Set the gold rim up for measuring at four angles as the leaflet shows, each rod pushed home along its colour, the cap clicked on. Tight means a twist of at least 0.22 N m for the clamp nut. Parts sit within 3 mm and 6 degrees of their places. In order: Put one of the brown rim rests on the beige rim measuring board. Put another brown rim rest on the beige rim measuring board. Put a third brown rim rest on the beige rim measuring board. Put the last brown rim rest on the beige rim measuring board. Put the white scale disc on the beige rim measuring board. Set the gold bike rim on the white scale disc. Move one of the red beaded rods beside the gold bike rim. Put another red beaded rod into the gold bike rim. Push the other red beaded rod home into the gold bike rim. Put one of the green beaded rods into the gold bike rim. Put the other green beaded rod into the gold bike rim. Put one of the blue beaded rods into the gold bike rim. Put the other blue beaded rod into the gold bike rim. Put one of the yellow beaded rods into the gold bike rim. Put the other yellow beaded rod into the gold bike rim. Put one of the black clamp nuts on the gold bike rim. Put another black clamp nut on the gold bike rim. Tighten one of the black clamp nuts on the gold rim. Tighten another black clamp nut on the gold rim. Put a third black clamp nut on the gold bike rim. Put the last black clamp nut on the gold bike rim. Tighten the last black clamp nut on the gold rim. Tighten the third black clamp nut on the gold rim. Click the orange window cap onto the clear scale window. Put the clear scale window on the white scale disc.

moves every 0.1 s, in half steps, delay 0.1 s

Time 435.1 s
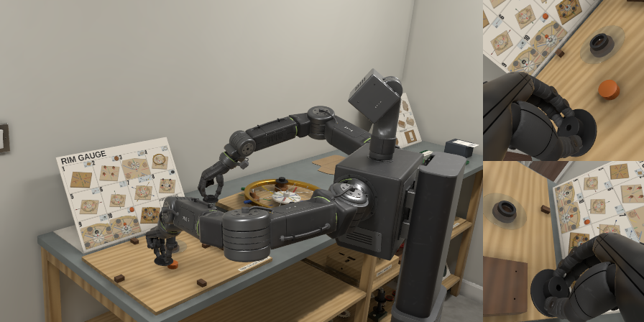C519 R487671658500600500402500481019t513523604i520555605m505554605r492536547l482535543e574613691 L459683574500600500557501418018t513476604i519445605m504446605r492465547l482465542e511623488

B493469431
B494473438
B495478450
B496485465
B498492482
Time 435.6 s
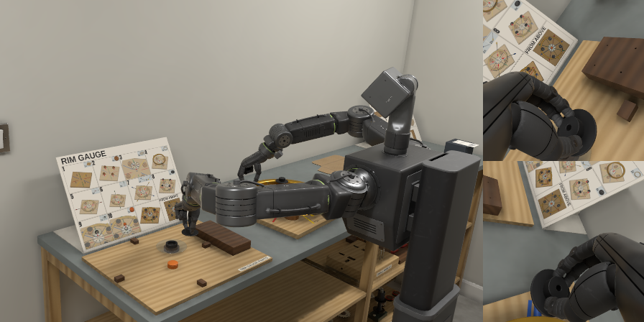C519 R518671693499600500400499502019t513523604i520555605m505554605r492536547l482535543e611613706 L472683616500600500539500408018t513476604i519445605m504446605r492465547l482465542e504623523

Lt500486496m501505498r500499500 B500495487
B502490478
B503482460
B504475445
B504471434
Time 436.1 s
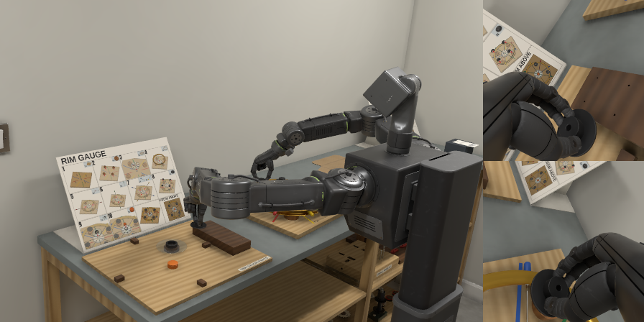C519 R531671705500600501401500512019t513523604i520555605m505554605r492536547l482535543e625613710 L478683634500600501530501404018t512476604i520445605m506446605r492464547l482465542e502623537

B504469430
Lt503487496 B503470432
B503473440
B503479452
B502486468
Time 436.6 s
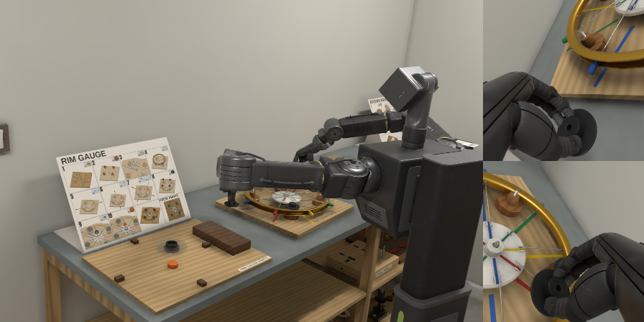C519 R571671735500600500406500534019t513523604i520555605m505554605r492536547l482535543e663613717 L504683677500600500507500400018t513476604i520445605m506446605r492464547l482465542e504623577

hold
Rt499510497
hold
hold
hold
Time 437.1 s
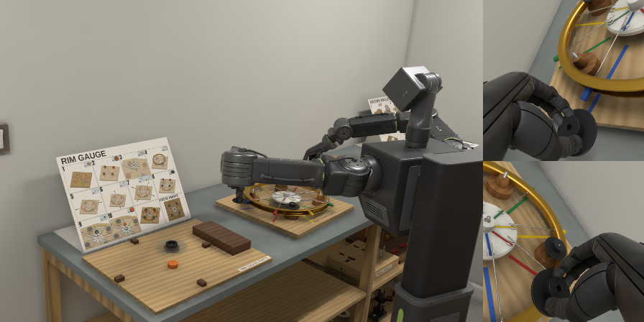C519 R578671738500600500407500538019t512524604i520555605m505554605r492536547l482535543e673613717 L508683683500600501503501400018t513476604i520445605m506446605r492464547l482465542e506623587

hold
hold
hold
R503498492500498500500 L503492501
R515500466500490500500 L509464516500498500500
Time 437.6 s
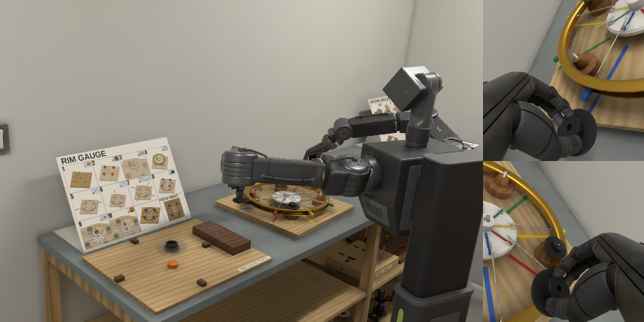C519 R578671738500600500407500538019t512524604i520555605m505554605r492536547l482535543e673613717 L508683684500600501503501400018t513476604i520445605m506446605r492464547l482465542e506623587

R526504436500478500500 L519436536500496500500
R536510412500468500500 L530430565500494500500
R539518403500464500500e541504501 L542442589500494500500
R536534412500462500500t501512497i499494499m500494498e527516502 L549470607500494500500
R529548428500462500500t501514496i499493498m500493497e519524503 L550494614500494500500
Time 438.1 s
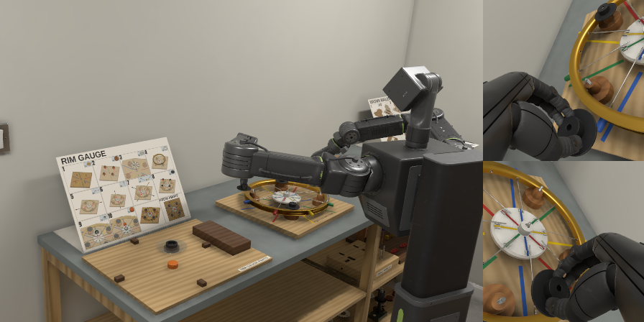C519 R583673725500600501403500522019t512524604i520555605m505554605r492536547l482535543e678613718 L512673694500600500506500400018t513476604i520445605m506446605r492464547l482465542e505619594

R519542451497472499500e508522503 L547524606500494500500
L541548591501494502500
Rt501510498i500495499m500496498 L529544562
R502502495500498500500 L517530532
hold
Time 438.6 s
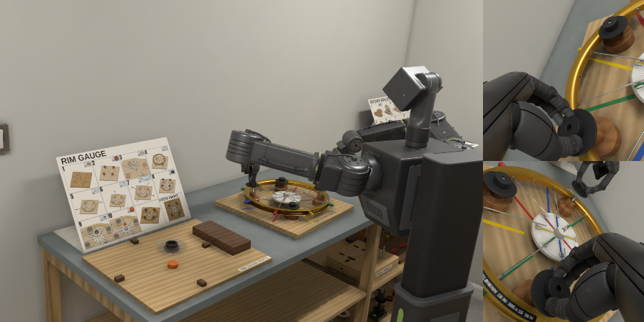C519 R585679718500600500400500508018t512523604i520555605m505554605r492536547l482535543e681616718 L520678712500600499509499400018t513476604i520445605m506446605r492464547l482465542e508617616

hold
hold
R502498499
hold
Lt502487496i499509497m499505499
R504500499498500501500 L503500497501500497500
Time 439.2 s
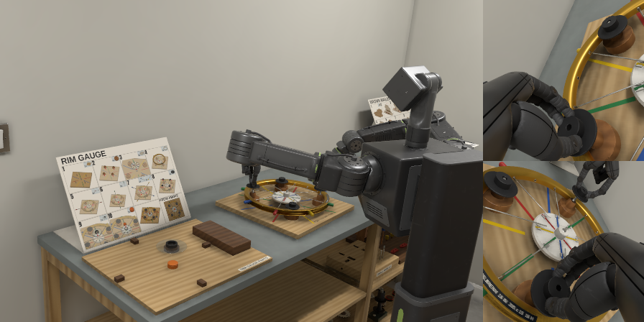C519 R585679718500600500400500508018t512524604i520555605m505555605r492536547l482535543e681616718 L521679713500600500510500400018t513476604i520445605m506446605r492464547l482465542e508618617

R504506499493500503500 L503504497502500495500
R503510501491500504500 L501510497503500492500
R502514499 L501512497
R502516499 L502514499
R503516497 L501514497
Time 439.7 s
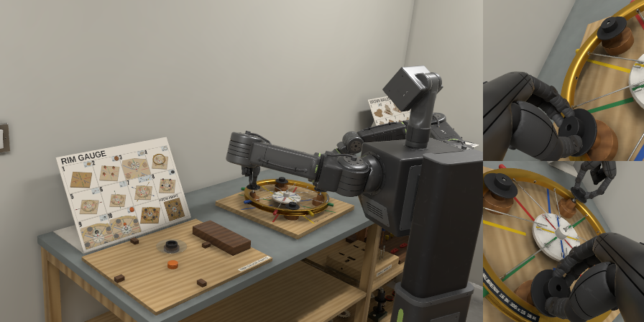C519 R585681718499600497400499508019t512524604i520555605m505555605r492536547l482535543e681618718 L521681713503600501510501400018t513476604i520445605m505446605r492464547l482465542e508619617

R503514497 L501514497
R503514497t502510497i499494498 L501514497
R502510499 L502510499
R502506499
hold
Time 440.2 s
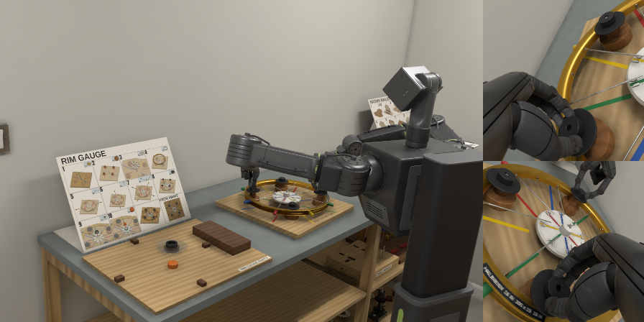C519 R585684718499600496400499508018t513523604i520555605m505554605r492536547l482535543e681619718 L521684713503600502510501400018t513476604i520445605m505446605r492464547l482465542e508620617

hold
hold
Rt501506499i499497500m500498500 Lt501492498i499505499m500502499
Rt500501500i500499500m500499500 Lt500499500i500501500m500501500
Rt500499500i500501500m500501500 Lt500501500i500499500m500499500
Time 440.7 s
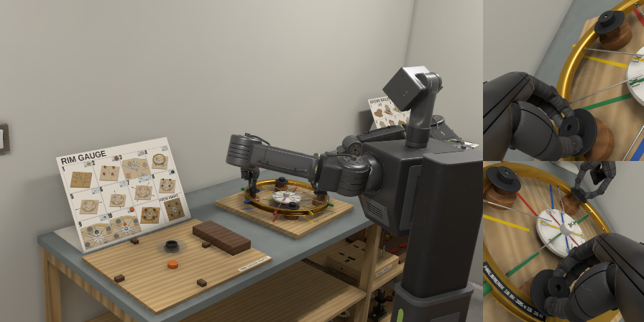C519 R585684718499600496400499508019t513523604i520556606m505555605r492536547l482535543e681620718 L521684713503600502510501400018t513477604i520445605m505446605r492464547l482465542e508621617

Rt500498500m500501500 Lt500501500i500499500m500498500
Rt500498500i500502500m500502500 Lt500502500i500498500m500497500
Rt500497500i500503500m500503500 Lt500502500i500497500m500497500
Lt500503500i500497500m500497500
Rt500498500m500503500r500500503l500499503 Lm500496500r500501502l500501501
Ri500501500r500499503 Li500498500r500503503l500502504
Rt500499500r500498506l500498505 Lr500501505l500501503
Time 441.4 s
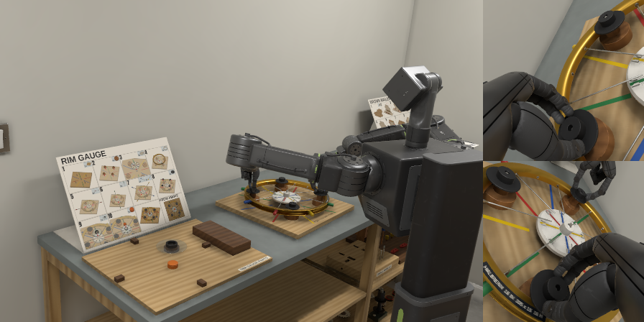C519 R585684718499600496400499508028t513519604i520560605m505559605r492536548l482534544e681620718 L521684713503600502510501400028t513481604i520440606m505440605r492465548l482466543e508621617

R501502497503500497500r500500503l500499502 L504502499496500501500r500501503l501501505
R499506498506500489500r500500503l500500501 L504506500489500504500r500500502e509492527
R499508498507500484500r500500502l500500501 L504508500484500504500r500500502l500500503
L504506500487500505500r500500502
R502506499503518492500i500501500m501501500r500500502 L504506499493512503500m501500500l500500501
